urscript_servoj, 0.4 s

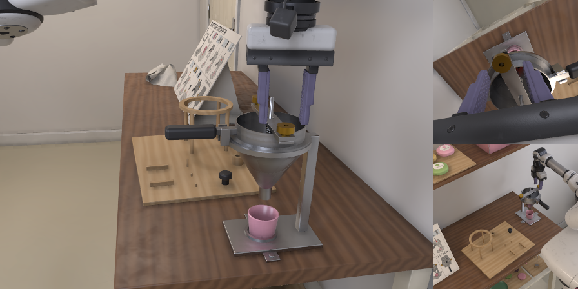R joints 66 114 -91 66 -68 98 105, 763 -310 247, 1 0 -100, -97 24 -1, 46. Torso joints 633. Camera 554 -842 429, 19 90 -38, 98 -20 2
servoj([1.1496, 1.9915, -1.5821, 1.1449, -1.1838, 1.7189, 1.8376])
rq_move(148)
set_torso([0.633])

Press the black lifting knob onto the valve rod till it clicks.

servoj([1.1380, 2.0263, -1.5045, 1.2884, -1.1245, 1.7303, 2.0631])
set_torso([0.632])
